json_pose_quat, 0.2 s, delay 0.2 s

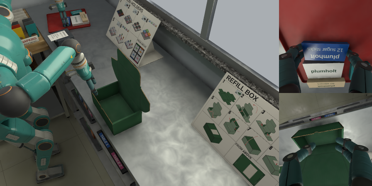R 417 -320 181, 23 1 -97, 0 100 1, 52, tips 0 -35 145, 12 35 146, -12 34 147. L 428 617 21, 9 -2 -100, 16 99 0, 110, tips 0 63 147, 12 -64 147, -12 -64 147. Base. Camera 318 -1120 948, 26 65 -72, 93 -38 0
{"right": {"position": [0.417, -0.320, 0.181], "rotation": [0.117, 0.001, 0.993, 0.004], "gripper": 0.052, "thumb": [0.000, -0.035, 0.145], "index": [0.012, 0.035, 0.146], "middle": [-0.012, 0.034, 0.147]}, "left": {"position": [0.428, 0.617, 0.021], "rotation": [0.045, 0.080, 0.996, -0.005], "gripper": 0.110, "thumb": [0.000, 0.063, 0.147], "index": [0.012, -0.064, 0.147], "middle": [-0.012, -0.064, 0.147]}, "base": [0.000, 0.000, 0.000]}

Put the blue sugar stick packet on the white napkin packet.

{"right": {"position": [0.417, -0.319, 0.181], "gripper": 0.053, "index": [0.012, 0.035, 0.147], "middle": [-0.012, 0.034, 0.146]}, "left": {"position": [0.429, 0.617, 0.032], "rotation": [0.046, 0.080, 0.996, -0.004], "gripper": 0.095, "thumb": [0.000, 0.052, 0.148], "index": [0.012, -0.054, 0.149], "middle": [-0.012, -0.054, 0.149]}}
